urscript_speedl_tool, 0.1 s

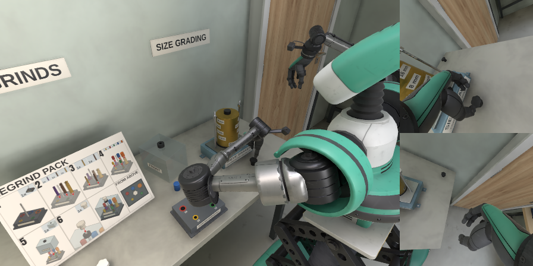R 420 399 933, 9 95 -29, -25 30 92, 26, tips 15 26 124, 24 67 125, 6 67 125, -10 40 66, -21 40 59. L 218 634 765, -1 100 0, -8 0 -100, 46, tips 15 -17 124, 23 -77 126, 6 -78 125, -10 -40 66, -21 -39 59. Base. Camera 712, -3 56 83, 100 5 0

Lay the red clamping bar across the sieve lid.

speedl(in_tool([0.000, 0.000, 0.000, 0.00, 0.00, 0.00]), a=5) # right
rq_move(186) # right
set_thumb([0.000, 0.000, 0.000]) # right
set_index([0.000, 0.000, 0.000]) # right
set_middle([0.000, 0.000, 0.000]) # right
set_ring([0.000, 0.000, 0.000]) # right
set_little([0.000, 0.000, 0.000]) # right
speedl(in_tool([0.001, 0.010, 0.090, 0.00, 0.00, 0.00]), a=5) # left
rq_move(134) # left
set_thumb([0.000, 0.000, 0.000]) # left
set_index([0.000, 0.000, 0.000]) # left
set_middle([0.000, 0.000, 0.000]) # left
set_ring([0.000, 0.000, 0.000]) # left
set_little([0.000, 0.000, 0.000]) # left
set_base([0.000, 0.000, 0.00])
